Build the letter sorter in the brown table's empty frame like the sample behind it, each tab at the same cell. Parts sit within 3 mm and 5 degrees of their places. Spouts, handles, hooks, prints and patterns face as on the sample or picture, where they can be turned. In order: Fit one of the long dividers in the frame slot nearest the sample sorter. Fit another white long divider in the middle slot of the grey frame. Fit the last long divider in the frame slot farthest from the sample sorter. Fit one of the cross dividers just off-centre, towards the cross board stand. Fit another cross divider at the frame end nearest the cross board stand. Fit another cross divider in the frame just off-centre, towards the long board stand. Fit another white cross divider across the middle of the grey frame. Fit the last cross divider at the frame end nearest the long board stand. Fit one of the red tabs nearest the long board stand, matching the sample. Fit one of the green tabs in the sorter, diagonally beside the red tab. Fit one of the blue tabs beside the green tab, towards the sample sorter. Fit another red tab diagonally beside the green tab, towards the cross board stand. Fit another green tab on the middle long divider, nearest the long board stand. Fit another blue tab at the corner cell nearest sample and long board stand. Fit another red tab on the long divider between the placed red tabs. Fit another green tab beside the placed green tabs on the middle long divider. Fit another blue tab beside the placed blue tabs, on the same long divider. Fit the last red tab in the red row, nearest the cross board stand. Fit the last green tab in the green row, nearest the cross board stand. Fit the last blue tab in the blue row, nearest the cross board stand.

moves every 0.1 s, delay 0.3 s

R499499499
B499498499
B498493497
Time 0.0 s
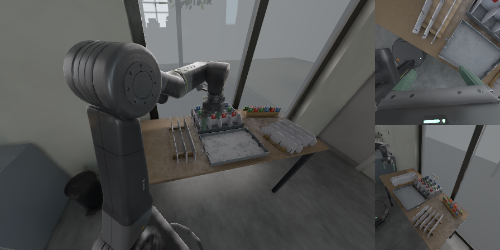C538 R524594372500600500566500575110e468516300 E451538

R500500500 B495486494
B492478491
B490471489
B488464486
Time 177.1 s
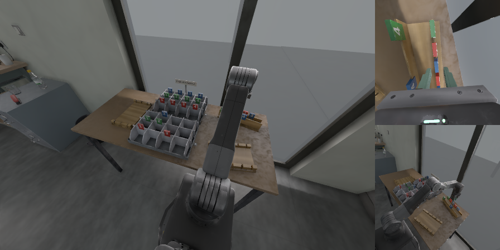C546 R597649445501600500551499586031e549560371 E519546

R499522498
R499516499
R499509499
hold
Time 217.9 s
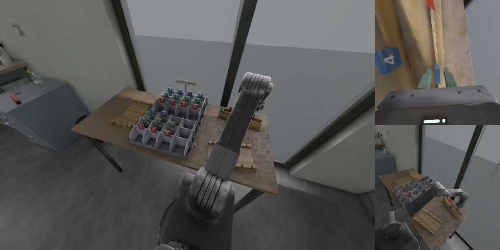C546 R618662431500600501551500586025e562565367 E519546

hold
R500492499
R500484499
R499472499
R496464499
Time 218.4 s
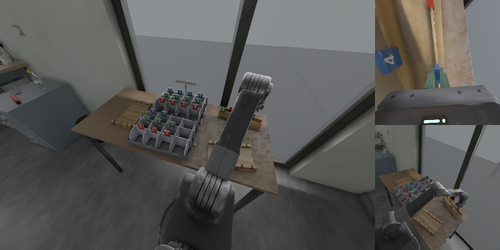C546 R618662431500600501551500586010e562565367 E519546

R484460497
R471462496500499500500
R458472495500498500500
R451484494499498500500
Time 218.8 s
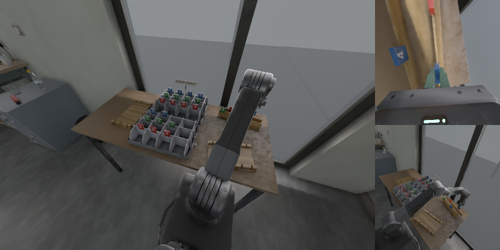C546 R618652431500600501551499586010e561560365 E519546

R447492493499498500500
R446496493500498500500
R446498493500497501500
R447498493500497501500
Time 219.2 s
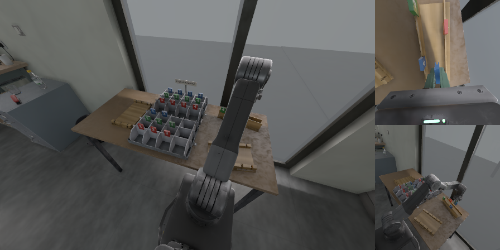C546 R602640429500600501549499587010e550547360 E519546

R447498494500498500500
R446497493500498500500
R446498493500498501500
R447498493500498501500
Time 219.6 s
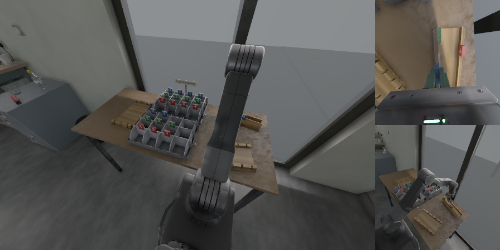C546 R579639426500600500545500589010e538537355 E519546

R448498493500497500500
R448498494
R447498493500498501500
R447498493500497501500
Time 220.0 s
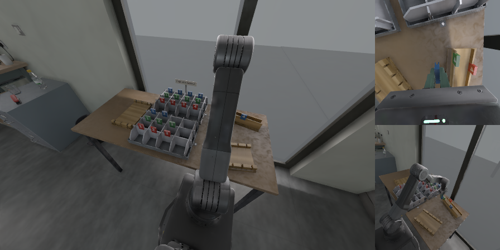C546 R556638424500600500543500590010e526530351 E519546

R447498493
R447497493500498500500
R447498493500497500500
R448498493
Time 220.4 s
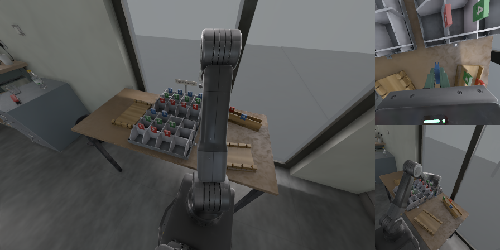C546 R533638421500600501539500592010e515527346 E519546

R448498493500498501500
R448498493500498501500
R448499493500498501500
R448501493500497501500
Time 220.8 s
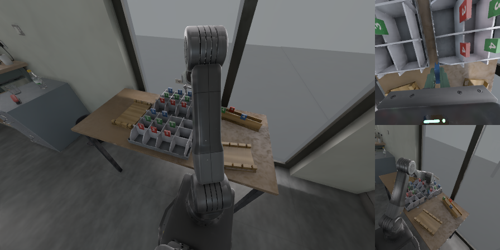C546 R510637419500600500536499593010e505525343 E519546

R454505494
R463509495501498500500
R479511496
R493511497
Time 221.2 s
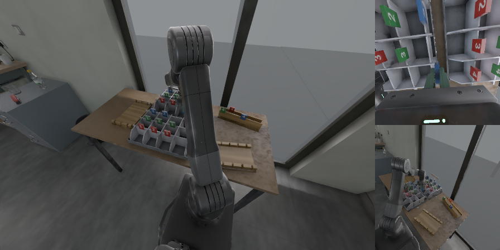C546 R487637416500600500533500594010e495525341 E519546

R500506499500500501500
hold
hold
R501499499
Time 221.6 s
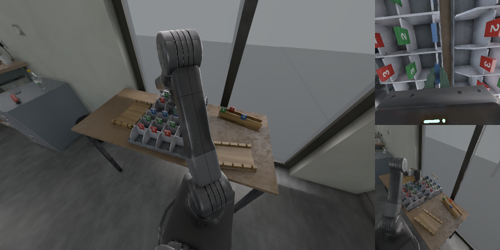C546 R476642415500600501531499595010e490527342 E519546

hold
hold
R502499499
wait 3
R502503499
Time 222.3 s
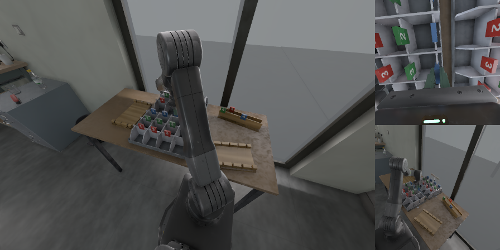C546 R476643415499600501531499595010e490527342 E519546

R502507499499500500500
R501508499
R501507499
R501508498
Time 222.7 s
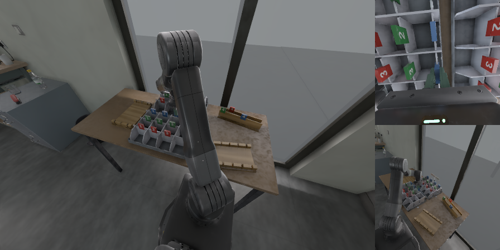C546 R477644415500600501531500595010e490527343 E519546

R501509498
R500510499
R500509499
R501506499
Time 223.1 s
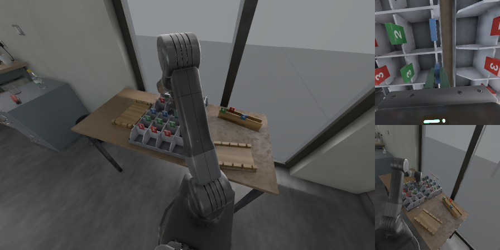C546 R477647415499600500531500595010e489529345 E519546

hold
R501504498
hold
R501499500
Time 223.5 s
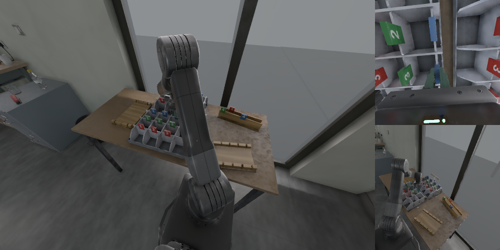C546 R477649415500600500531500595010e489530346 E519546

hold
hold
hold
R501500498500500500521
hold
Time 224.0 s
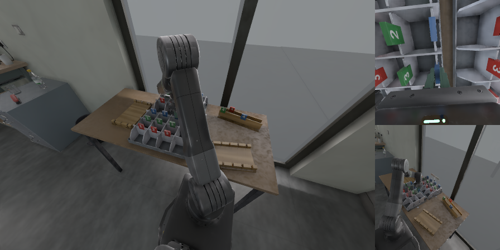C546 R477649415500600500531500595010e489530346 E519546

hold
hold
hold
R500499499
R500498499
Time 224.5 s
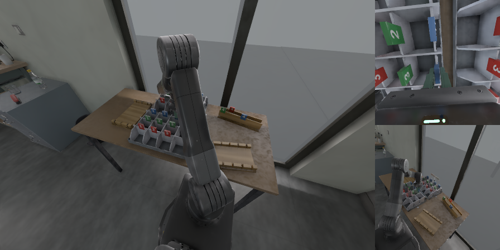C546 R477650415499600500531501595025e489530346 E519546

R500494499
R501488498
R502475498
R504461500
R519465505501502500500
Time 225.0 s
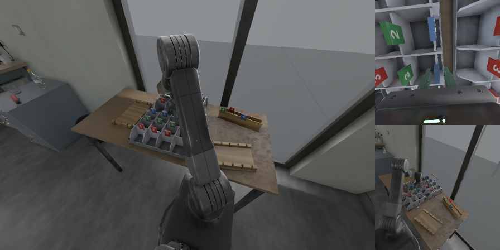C546 R477649415500600500531501595031e489530346 E519546

R537481511500503500500
R548496515500503500500
R551503517500503500500
R552505516500503500500
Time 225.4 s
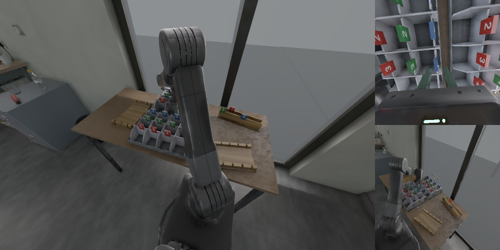C546 R480636416500600500532500595031e493525340 E519546

R552505515500503500500
R551505515500503499500
R551505515500503499500
R551506515501503500500
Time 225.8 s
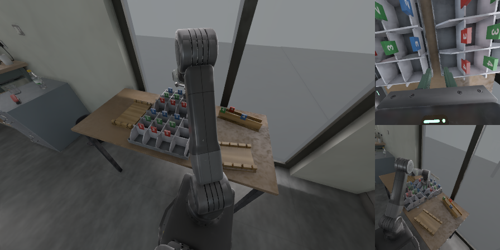C546 R502636423499600500536501593031e502527345 E519546

R551505515501503500500
R551505516500503499500
R550505516500503499500
R550506516501503500500
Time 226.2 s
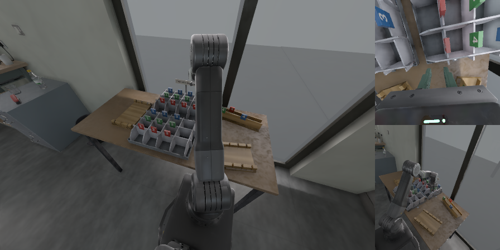C546 R524639430499600500541501591031e511531352 E519546

R551505515501503500500
R551505515500503499500
R550505515500503499500
R550506516500503500500
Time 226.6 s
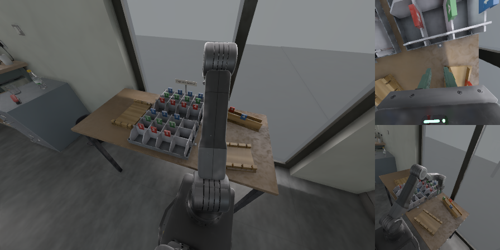C546 R546641437499600500545500589031e522538360 E519546

R550505516501503500500
R546507514501503499500
R540509511500503499500
R526511508
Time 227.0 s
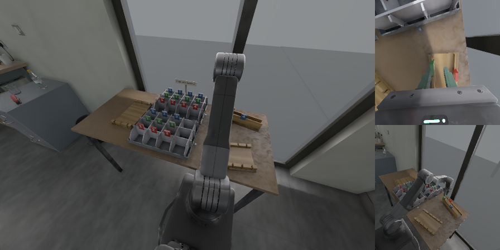C546 R568644445499600500549501587031e533548367 E519546

R513510504
R503505501
hold
hold
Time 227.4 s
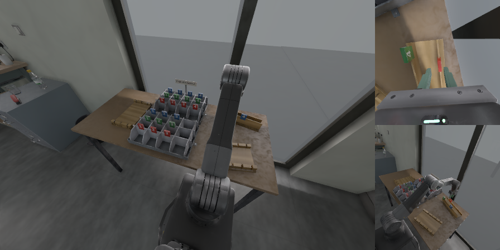C546 R585648450500600499552501585031e542560373 E519546

hold
R500500499
hold
R499500499
hold
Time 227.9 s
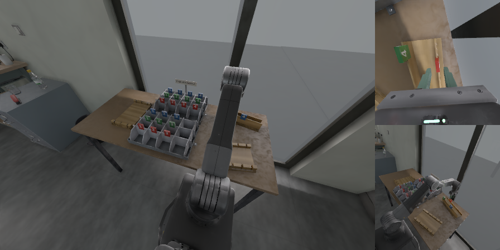C546 R586650450500600500552500585031e543561373 E519546

hold
hold
R499505499
R499513499
R499520499
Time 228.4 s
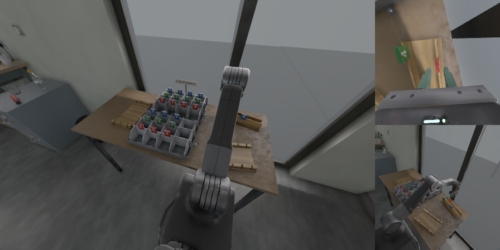C546 R585650450500600500552500585031e543561373 E519546

R500523499
R500521499
R500515499
R499507499
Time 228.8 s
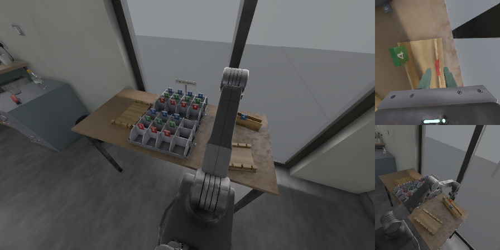C546 R585655450500600500552500585031e543563375 E519546

R499502499
hold
R500499499500500500469
hold
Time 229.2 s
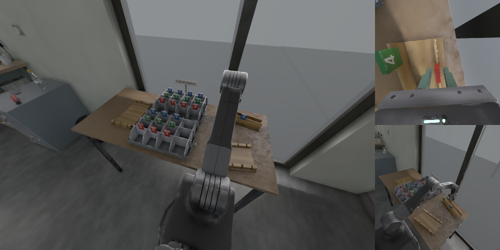C546 R585662450500600500552500585031e544566376 E519546

hold
hold
hold
hold
hold
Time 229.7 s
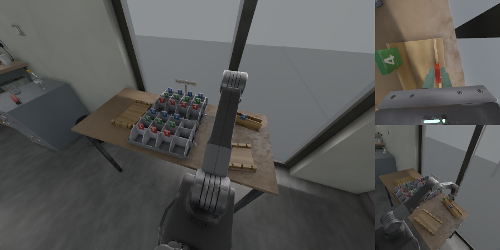C546 R585662450500600500552500586011e544566376 E519546

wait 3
R499499499
hold
hold
R499492499
R499483499
R500470499
R499463498
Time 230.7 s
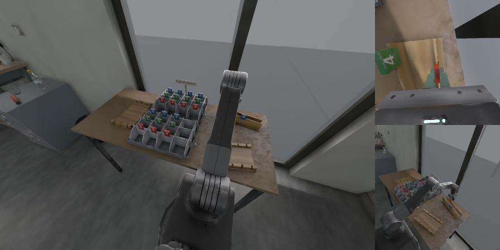C546 R585662450500600500552500586010e544566376 E519546

R494458494
R486459488
R473471478500498500500
R463487470500497500500
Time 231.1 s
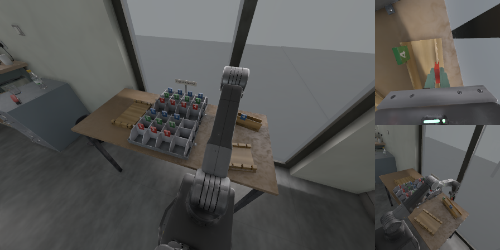C546 R585649450500600500552500585010e543561373 E519546

R459496466500497500500
R458498465500497500500
R458498465
R459497465499498501500
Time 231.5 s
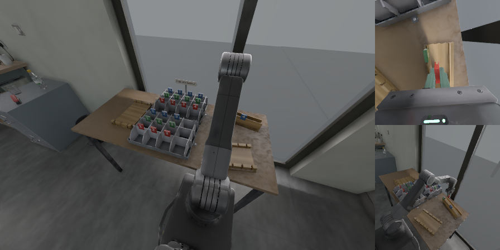C546 R572639440500600500550499587010e536546364 E519546

R459497465499497501500
R459498466500497500500
R458498466500497500500
R458498465500497500500
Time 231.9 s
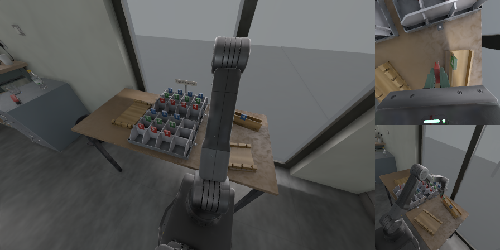C546 R555639425500600500546500589010e526532353 E519546

R459498465500497500500
R459498465499497501500
R459498466499497501500
R459498466500498500500
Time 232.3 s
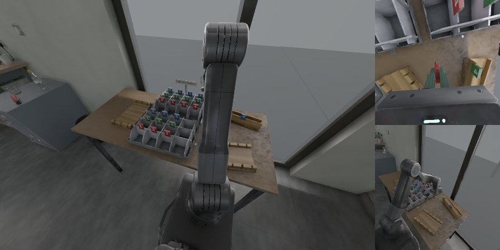C546 R536638410501600501542499591010e518523341 E519546

R459497465500498500500
R459497465500497501500
R459498465500497501500
R459498466499497500500
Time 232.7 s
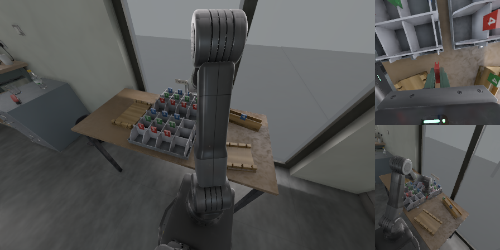C546 R518638396501600500539499592010e510517329 E519546

R459498466499497500500
R460499466500497501500
R465505470500498501500
R472511476499498501500
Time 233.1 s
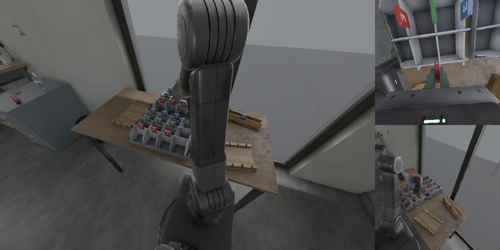C546 R500637381501600500535500594010e505513317 E519546

R484514487
R495512496
R500507499
hold
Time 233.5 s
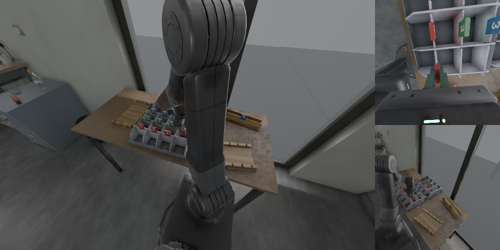C546 R486640369501600500531500595010e501511310 E519546

hold
hold
hold
hold
R501500501
